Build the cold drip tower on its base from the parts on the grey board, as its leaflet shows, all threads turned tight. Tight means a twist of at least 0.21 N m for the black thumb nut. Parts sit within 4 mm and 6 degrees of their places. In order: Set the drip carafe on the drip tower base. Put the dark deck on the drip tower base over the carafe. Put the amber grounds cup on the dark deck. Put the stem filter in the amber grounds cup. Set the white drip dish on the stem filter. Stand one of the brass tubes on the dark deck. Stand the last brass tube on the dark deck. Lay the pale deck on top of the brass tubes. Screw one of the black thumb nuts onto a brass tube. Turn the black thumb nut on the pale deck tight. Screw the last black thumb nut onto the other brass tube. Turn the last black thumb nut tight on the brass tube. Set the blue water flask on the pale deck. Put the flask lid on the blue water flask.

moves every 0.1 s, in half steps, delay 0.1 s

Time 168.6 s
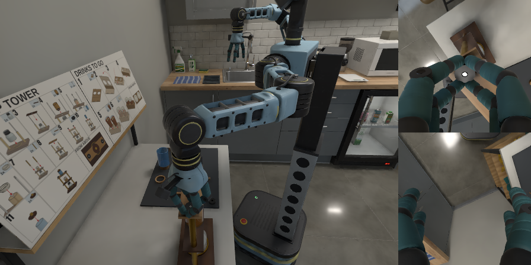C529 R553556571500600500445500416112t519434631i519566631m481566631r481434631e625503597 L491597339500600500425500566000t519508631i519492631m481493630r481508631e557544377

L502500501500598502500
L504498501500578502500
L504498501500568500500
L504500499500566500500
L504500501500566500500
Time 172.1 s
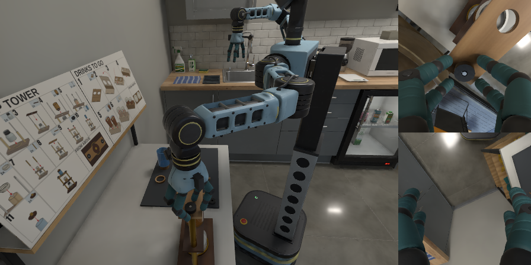C529 R553556571500600500445500416112t519434631i519566631m481566631r481434631e625503597 L491597339501600500577500564030t519523631i519477631m481477631r481523631e557544377

L502498501498376500500
L502498500498370500500
L502498500498370500500
L502498501500370502500e500500500
L502498501500370502500
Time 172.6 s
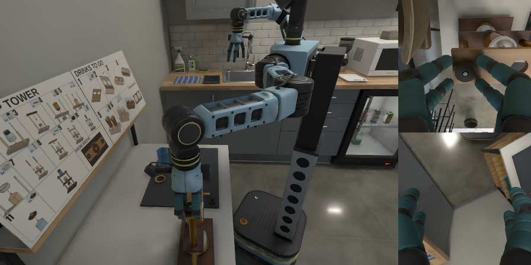C529 R553556571500600500445500416112t519434631i519566631m481566631r481434631e625503597 L491597338501600500496500600030t519523631i519477631m481477631r481523631e556543377

L504498501500368500500
L504498501498368500500e502498500
L502498501498368500500
L502498501498370500500e502506500
L502498501500370500500
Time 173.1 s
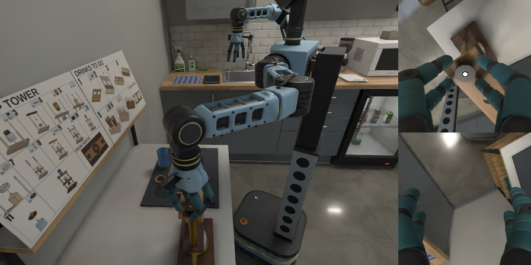C529 R553556571500600500445500416112t519434631i519566631m481566631r481434631e625503597 L491597339500600500415500553030t519523631i519477631m481477631r481523631e557543377

L501498506500370500500
L500498508500368500500
L497498511500370500500e498498500
L493498512500400500500
L491498515500442500500
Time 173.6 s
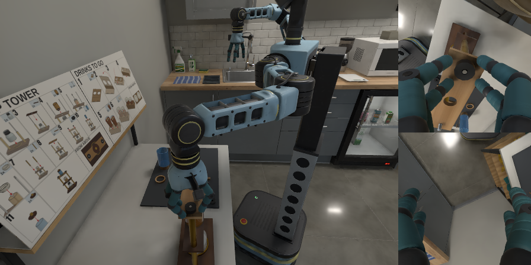C529 R553556571500600500445500416112t519434631i519566631m481566631r481434631e625503597 L490597340500600500408500461030t519523631i519477631m481477631r481523631e557543377

L494498516
L495498514
L498498511
L499498506
hold
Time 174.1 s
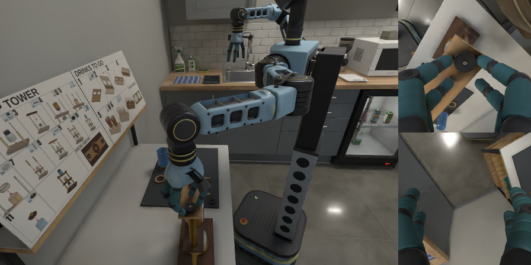C529 R553556571500600500445500416112t519434631i519566631m481566631r481434631e625503597 L488597342500600500416500446030t519523631i519477631m481477631r481523631e556543377

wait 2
L502500501t500494500i500505500m500506500r500494500
L502500501500502500500
L503500503500504500500t500494500i500505500r500494500
Lt500500499i500501500m500506500r500494500
Lm500506500r500494500
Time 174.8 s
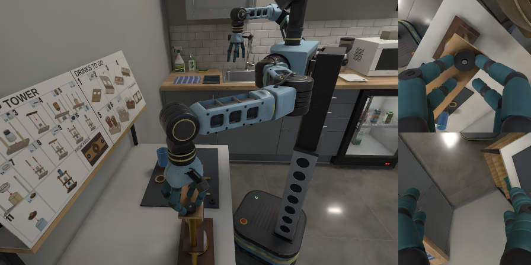C529 R553556571500600500445500416112t519434631i519566631m481566631r481434631e625503597 L488597343500600501415501447024t519520632i519480632m481482631r481518631e556543377

Lr500494500
Lm500506500r500494500
Lm500506500r500494500
L502498500500502500500t499500500m500506500r500494500
Lm500506500r500494500
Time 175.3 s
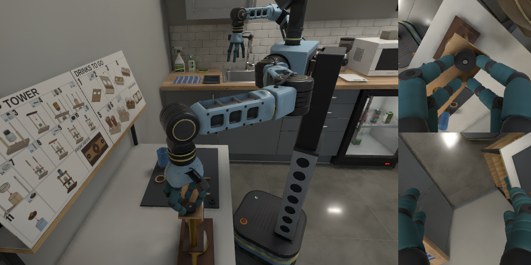C529 R553556571500600500445500416112t519434631i519566631m481566631r481434631e625503597 L488597343500600501415501448025t519521631i519480631m481489631r481510632e556543377

Lt500495498i500509497m500508496r500492496
Lt500482493i500528487m500524485r500476484
Lt500472486i500542474m500537470r500463469
L502498501500502502500t500470484i500545468m500539465r500461464
L505498503500512502500m500539465r500461465
L507498504500524500500
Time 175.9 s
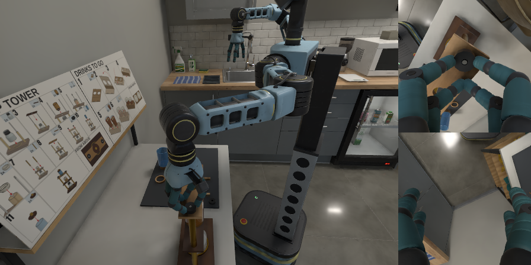C529 R553556571500600500445500416112t519434631i519566631m481566631r481434631e625503597 L488597343500600501414501449020t518518629i519482631m481495630r481504630e556543377

L509498504500534500500
L509498504500538500500
L509498504500540500500
L509498502498540500500
L509498502500540500500e508508500
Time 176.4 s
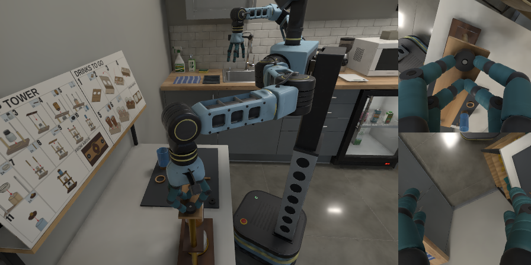C529 R553556571500600500445500416112t519434631i519566631m481566631r481434631e625503597 L489597343501600501404501472020t519518629i519482631m481495630r481504630e557542377

L511498502500540502500
L511498502500542502500
L509498502500540502500
L506498501500528500500
hold
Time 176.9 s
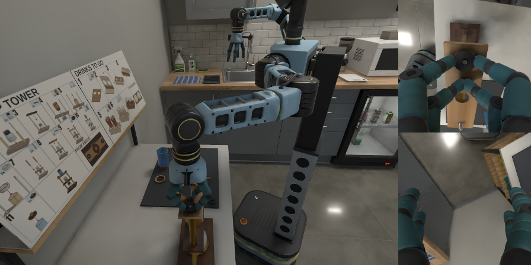C529 R553556571500600500445500416112t519434631i519566631m481566631r481434631e625503597 L491597343500600501400500500020t519518629i519482631m481495630r481504630e559543377

L504498501
hold
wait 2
L504498501500514500500
L506498501500526500500
L508498500500534502500
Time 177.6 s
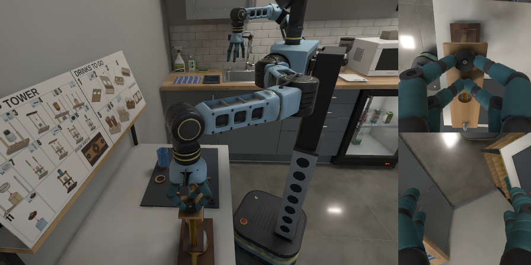C529 R553556571500600500445500416112t519434631i519566631m481566631r481434631e625503597 L491597343501600501400501505020t519518629i519482631m481495630r481504630e559543377

L508498500500534502500
L506498501500524502500
L504498501500514500500
hold
Li501544468
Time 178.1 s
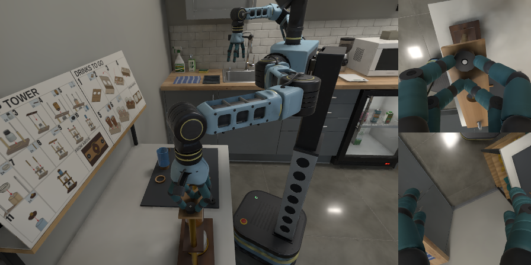C529 R553556571500600500445500416112t519434631i519566631m481566631r481434631e625503597 L492597343500600501403500524020t519518629i519482631m481495630r481504630e560543377

Li501544468
Li501544468
Li501544468e500488502
Li501544468e499466504
Li501545467e494438510
Li502544468e487426514
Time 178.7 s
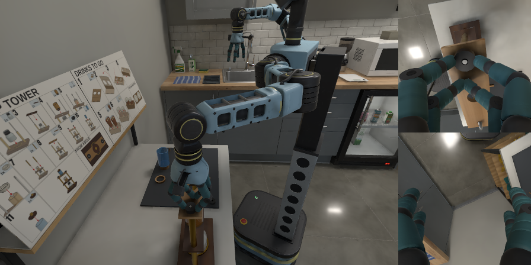C529 R553556571500600500445500416112t519434631i519566631m481566631r481434631e625503597 L492597343501600501403501525020t519518629i519482631m481495630r481504630e560541377

Li502544467e480420519
Li502544467e473424523
Li502545467e469430526
Li502544467e462434530
Li502544467e461438534
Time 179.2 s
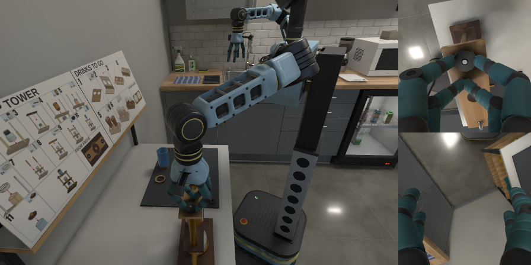C529 R553556571500600500445500416112t519434631i519566631m481566631r481434631e625503597 L492597343501600501403501525020t519518629i519482631m481495630r481504630e555525381

L504496501i502544467e455444536
Li502544467e452450539
Li502544468e448458539
Li502544467e446464540
Li502544467e444472540
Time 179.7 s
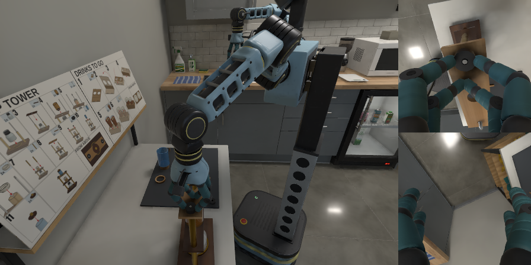C529 R553556570500600500445500416112t519434631i519566631m481566631r481434631e625503597 L492597343501600501403501525020t519518629i519482631m481495630r481504630e546513389

Li502544467e442478541
Li502544467e440484541
Li503544467e440490541
Lt499473486i502543470m500537468r500463468e440498541
Lt499486494i502524489m500521487r500479487e453502534
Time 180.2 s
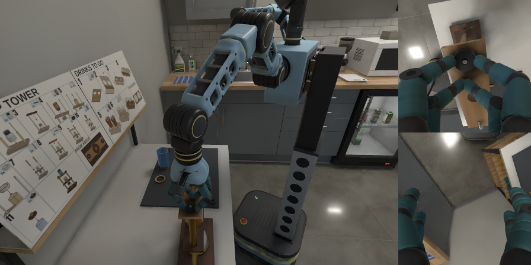C529 R553556571500600500445500416112t519434631i519566631m481566631r481434631e625503597 L492597343501600501403501525020t519518629i519482631m481495630r481504630e533508398

Lt500501500i500499500m500499500r500501500
Lt500502500i500498500m500498500r500502500
Lt500504500i500496500m500496500r500504500
L502498500t500508501i500492500m500486500r500514500
Lt499510501i500492500m500484501r500517501
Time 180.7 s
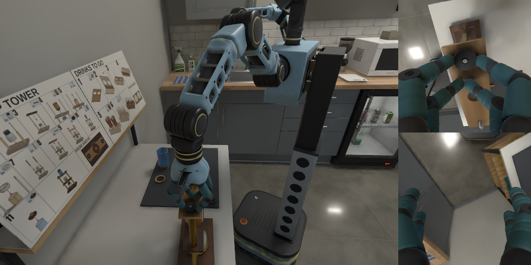C529 R553556571500600500445500416112t519434631i519566631m481566631r481434631e625503597 L492597344501600501403500525027t519522630i519479631m481491630r481508630e527508402

Lt499506501i500497500m500486501
Lt499499500r500509500
Lt500496500m500496500
L504498501r500502500
hold
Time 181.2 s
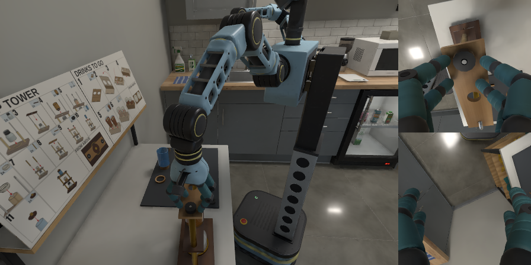C529 R553556571500600500445500416112t519434631i519566631m481566631r481434631e625503597 L492597343501600501403500525036t518526631i519474631m481476631r481524631e527508402

Lm500499500
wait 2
L505482503
L510456506
L532450521498496500500
L562464545498492500500
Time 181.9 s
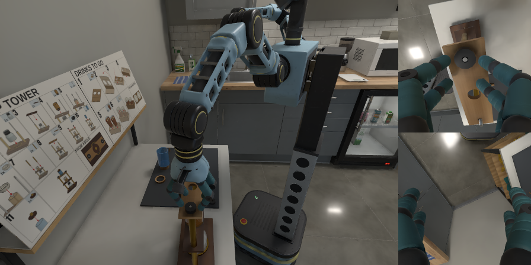C529 R553556570500600500445500416112t519434631i519566631m481566631r481434631e625503597 L492595344501600501403500525035t519525631i519474631m481475631r481525631e528507403

L587496563500488500500e535436549
L598526573502486500500e519450551
L592548574504486499500e447486577
L582556566502484500500e380532599
L570556557500484498500e351572606
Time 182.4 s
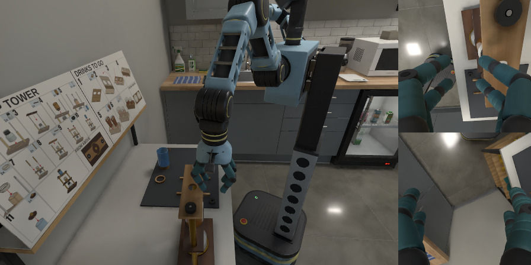C529 R553556571500600500445500416112t519434631i519566631m481566631r481434631e625503597 L508595356500600501402500518035t519525631i519475631m481475631r481525631e531496413

L555552548498484500500e364598591
L546552544498486500500e379626579
L542550539499486502500e441566537
L539554542500486500500e532468478
L533568558500484500500e590408437
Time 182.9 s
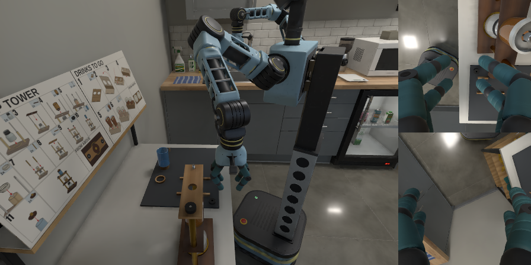C529 R552556571500600500445500416112t519434631i519566631m481566631r481434631e625503597 L519607368500600500400500507034t519525631i519475631m481475631r481525631e505513432

L524586574500482500500e584428430
L510598584498480500500e549476439
L497604587498478500500e523510441
L482606585498476500500e513530433
L472608581500478500500e517546418
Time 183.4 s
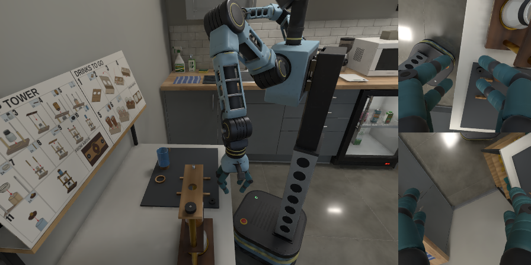C529 R553556571500600500445500416112t519434631i519566631m481566631r481434631e625503597 L523625382500600500400500493034t519525631i519475631m481475631r481525631e518503419

L465606574500480500500e527562401
L458604572500482502500e542582385
L449602570499484502500e539600392
L447598569500486502500e523612416
L452582557e508602447
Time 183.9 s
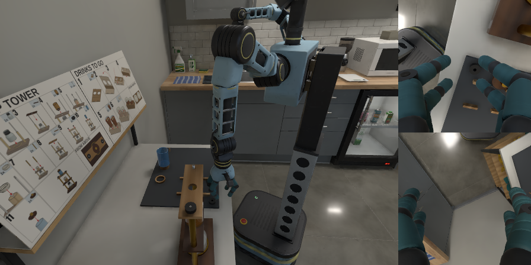C529 R553556571500600500445500416112t519434631i519566631m481566631r481434631e625503597 L515648398500600500402500478034t519525631i519475631m481475631r481525631e523517398

L463560544499494502500
L479534526499498502500
hold
L499504502
hold
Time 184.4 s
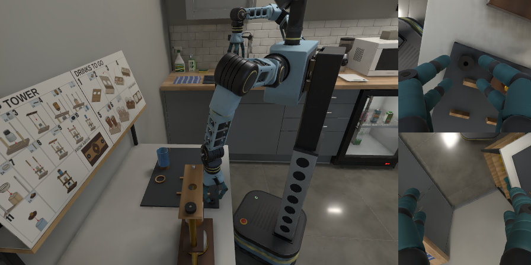C529 R553556571500600500445500416112t519434631i519566631m481566631r481434631e625503597 L508661407500600499404500474034t519525631i519475631m481475631r481525631e524533391

hold
hold
L502498500
hold
L503498497
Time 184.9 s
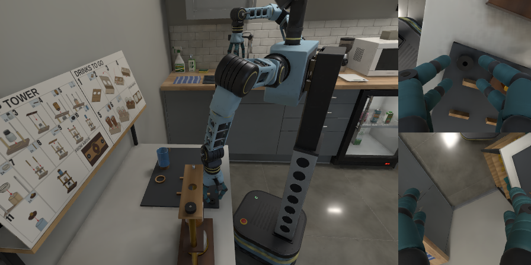C529 R553556571500600500445500416112t519434631i519566631m481566631r481434631e625503597 L508661407500600499404500474034t519525631i519475631m481475631r481525631e524533391

hold
hold
hold
hold
L502518501t500498500i500504499m500505499r500495499
L502538501502500500500t500487496i500520493m500521493r500480493
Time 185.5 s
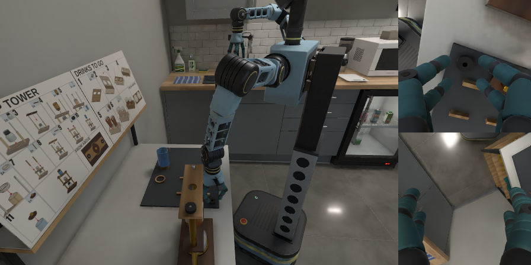C529 R553556571500600500445500416112t519434631i519566631m481566631r481434631e625503597 L508661406500600499404500474034t519525631i519475631m481475631r481525631e524533391

L502544501t500497500i500506499m500506499r500494499
L502538500t500486495i500522492m500521492r500479492
L502522500t500504502i500493503m500492503r500508503
hold
Lt500507503i500486505m500487505r500514505
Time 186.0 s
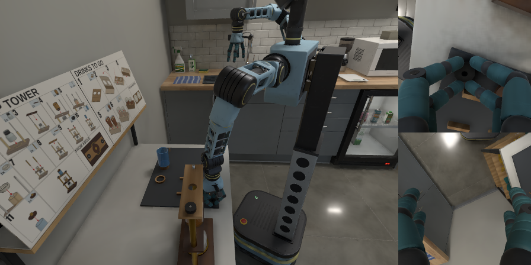C529 R553556571500600500445500416112t519434631i519566631m481566631r481434631e625503597 L508669406500600500404500474011t519516629i519489628m481489628r481511628e523540390

Li500492502m500493502
Li500497501r500503501
hold
Lt500496500i500505500m500505500r500494500
hold
Lt500496500i500505500
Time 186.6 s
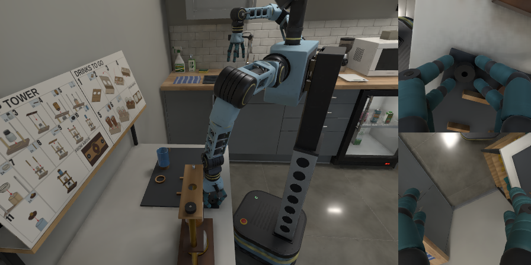C529 R553556571500600500445500416112t519434631i519566631m481566631r481434631e625503597 L508669406500600500404500474025t519520631i519479631m481479631r481521631e523541390

Lt500496500i500505500m500505500r500494500
Lt500496500i500505500m500505500r500494500
Lt500496500i500505500m500505500
Lt500496500i500505500m500505500r500494500
Lt500496500i500505500m500505500r500494500
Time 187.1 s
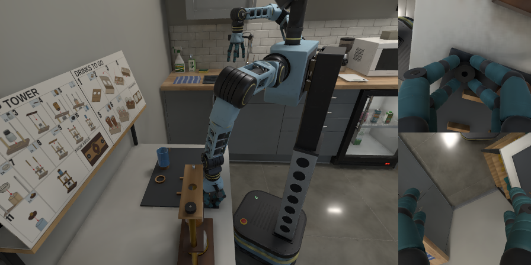C529 R553556571500600500445500416112t519434631i519566631m481566631r481434631e625503597 L508669406500600500404500474011t519514631i519487631m481487631r481512631e523541390

Lt500496500i500505500m500505500r500494500
Lt500496500i500505500m500505500r500495499
Lt500495500i500506500m500505500r500496499
Lt500499499i500503498m500503498r500496498
Lt500495498i500509496m500509496r500489496
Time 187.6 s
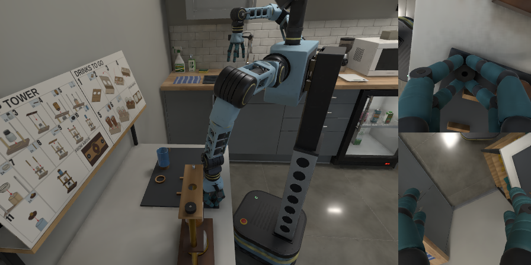C529 R553556571500600500445500416112t519434631i519566631m481566631r481434631e625503597 L508669406500600500404500474001t519509631i519491632m481492632r481507632e523541390

Lt500494497i500510495m500510495r500488495
Lt500494498
Lm500508497
L502490501
L502474501
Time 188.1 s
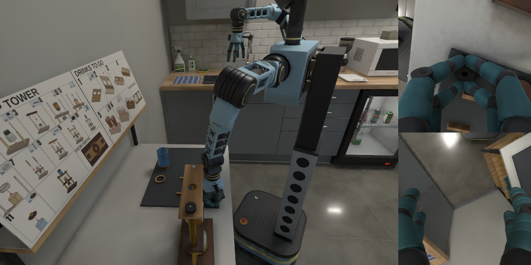C529 R553556571500600500445500416112t519434631i519566631m481566631r481434631e625503597 L508669406500600500404500474000t519507630i519493631m481496630r481502630e523541390

L500448500500494500500
L500422498500484500500
L497398497500466500500
L495382497500444500500
L492374494500426500500
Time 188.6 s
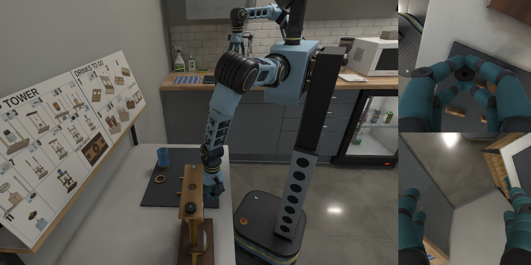C529 R553556571500600500445500416112t519434631i519566631m481566631r481434631e625503597 L507657406500600500406500466000t519507630i519493631m481496630r481502630e524529392

L488376493502414500500
L483380490502410500500
L479384489502408500500
L476382485502408500500
L473378484502410500500
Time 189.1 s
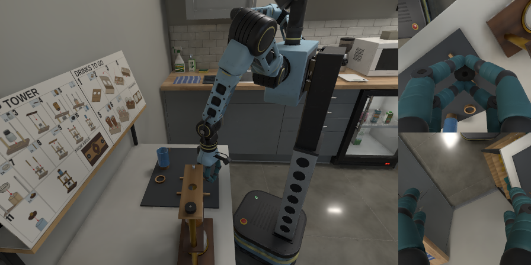C529 R553556571500600500445500416112t519434631i519566631m481566631r481434631e625503597 L504631404499600499442499419000t519507630i519493631m481496630r481502630e535506398

L471372482502424500500
L470370478502444500500e595480493
L470372468502464500500e598508472
L469380450e590534453
L474396426e571552446
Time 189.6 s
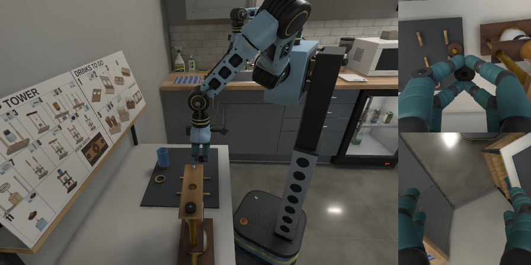C529 R553556571500600500445500416112t519434631i519566631m481566631r481434631e625503597 L497605400499600500488500401000t519507630i519493631m481496630r481502630e555498398

L477422405e550568443
L485456403e527566450
L488488418
L495506446
hold
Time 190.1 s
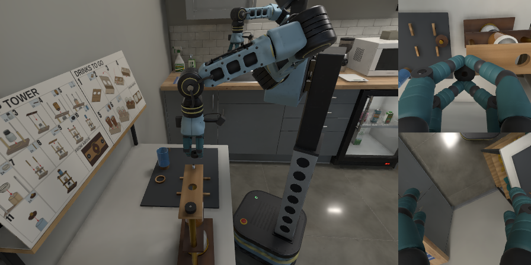C529 R553556570500600500445500416112t519434631i519566631m481566631r481434631e625503597 L493590382499600501492501400000t519507630i519493631m481496630r481502630e565510388

hold
hold
L504498499
hold
hold
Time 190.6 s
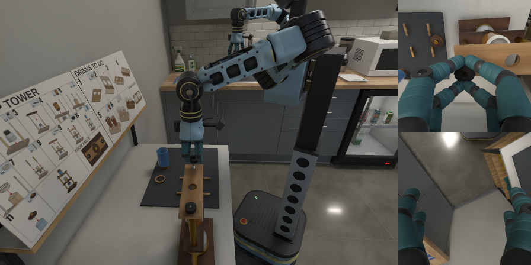C529 R553556571500600500445500416112t519434631i519566631m481566631r481434631e625503597 L492591379500600500492500400000t519507630i519493631m481496630r481502630e564512387

L502502500
L500504500
L500506500
L500506500
L502508501
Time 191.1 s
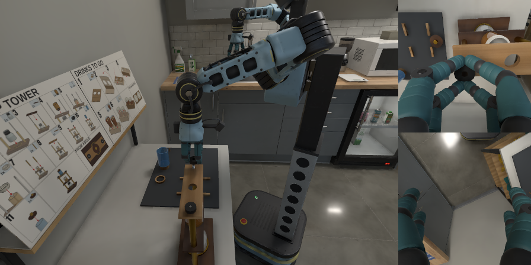C529 R553556571500600500445500416112t519434631i519566631m481566631r481434631e625503597 L492592379500600500492500400000t519507630i519493631m481496630r481502630e564512387

L502510501
L502510501
L502510501
L502510501
L504510501
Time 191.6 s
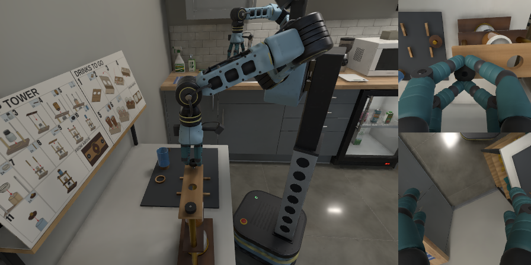C529 R553556571500600500445500416112t519434631i519566631m481566631r481434631e625503597 L491594379500600500492500400000t519507630i519493631m481496630r481502630e563512386

L504510499
L504508499
hold
L504498501
L504498499
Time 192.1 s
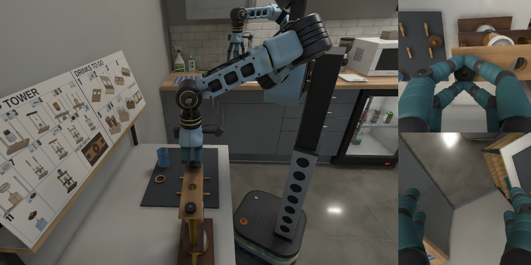C529 R553556571500600500445500416112t519434631i519566631m481566631r481434631e625503597 L491596379500600500492500400000t519506630i519493631m481496630r481502630e563513386

hold
hold
hold
hold
L504498499500506500500
L504498499500518500500t499498499i500506498m500504498r500496498
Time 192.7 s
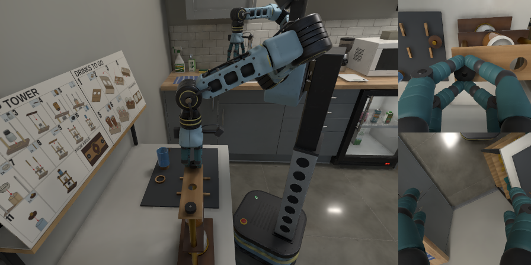C529 R553556571500600500445500416112t519434631i519566631m481566631r481434631e625503597 L491596379500600500491500400000t519506630i519493631m481496630r481502630e563513386

L504498499500556500500t499501500i500501499m500499499r500502499
L506498501500596502500t499503501i500498500m500495501r500506501
L504498501500626502500i500498500m500494501r500506501
L504498501500638500500t500503501i500498500m500494501r500506501
L504498499500642500500t500503501m500495501r500505501e507526488
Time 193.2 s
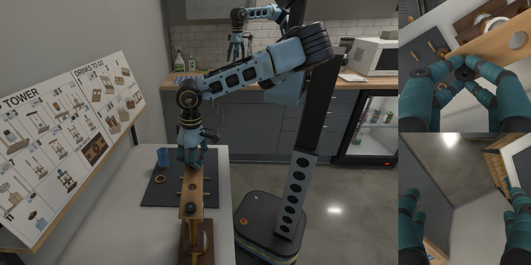C529 R553556571500600500445500416112t519434631i519566631m481566631r481434631e625503597 L492596379500600501439500421001t519508631i519491631m481493631r481507631e565517384

L502500500500634500500m500496501r500504500
L502500500500596500500
L502500500500552500500t499502500
Lt499501500i500501500m500500499r500499500
Lt500499500m500502500r500498500
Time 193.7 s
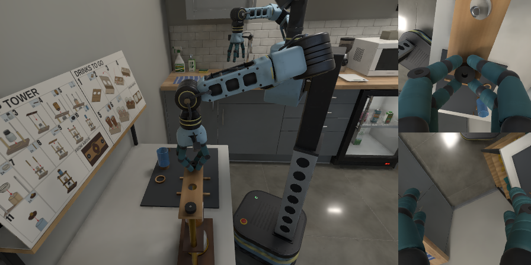C529 R553556571500600500445500416112t519434631i519566631m481566631r481434631e625503597 L492596378500600501402501482005t518511632i519489631m481488632r481513631e565521382

Lr500497500
Lm500502500
L504498501r500496499
Lt500502500i500499500m500500499r500498499
L504498501500496500500t500504500i500496500m500496499r500501499
L502498501500488500500i500495499r500502498
L504498501500454500500
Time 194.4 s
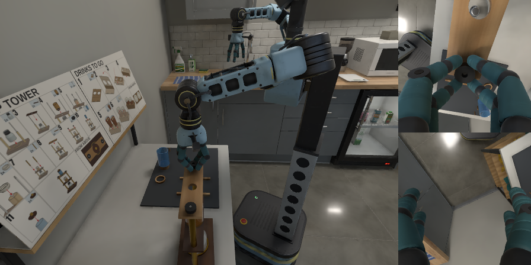C529 R553556571500600500445500416112t519434631i519566631m481566631r481434631e625503597 L492596379500600501402501482006t519511632i519489631m481489631r481512632e566521382

L502498501500408502500i500498500m500499500r500502499
L504498501500372500500r500501500
L502498501500356500500i500501500r500501501
L504498499500350500500i500501500e488464517
L502498500498350500500
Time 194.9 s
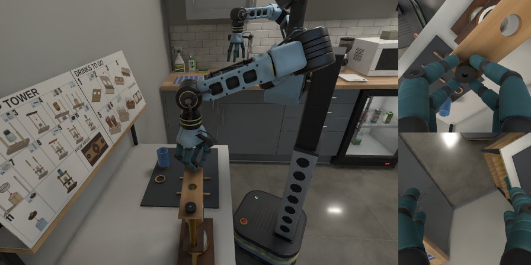C529 R553556571500600500445500416112t519434631i519566631m481566631r481434631e625503597 L492596379500600501433501426012t519514632i519485631m481486631r481514630e565518383

L502498501500348500500
L502498501500348500500
L504498501500348500500e481460525
L504498499500348500500
L502498500500350500500
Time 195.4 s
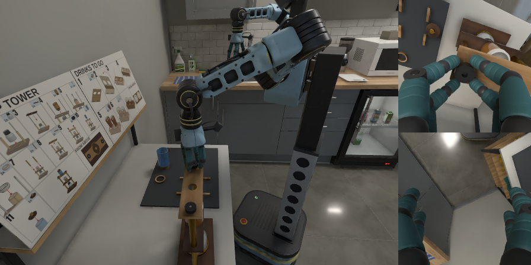C529 R553556571500600500445500416112t519434631i519566631m481566631r481434631e625503597 L492596379500600500537500407012t519514632i519486631m481486631r481514631e562510388

L502496501500350502500
L502496501498350500500e483474523
L504498501500348500500e491486513
L504498499500348500500e495496503
L504498499500348502500e501502498
